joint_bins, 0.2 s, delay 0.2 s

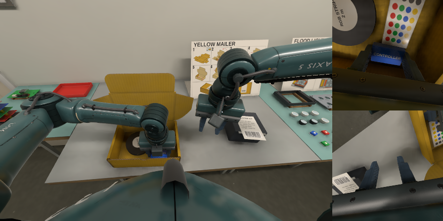R joints 118 38 -112 125 -75 76 -89, 348 -125 938, 0 -1 -100, 18 98 -1, 40. L joints 73 25 -89 123 72 -93 101, 310 42 820, 1 0 -100, 7 -100 0, 61. Torso joints 331. Base. Head 3 46. Camera 110 4 1261, 70 3 -72, 5 -100 0

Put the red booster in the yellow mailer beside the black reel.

128 128 128 128 128 128 128 92 128 128 128 128 128 128 128 176 128 128 128 128 128 128
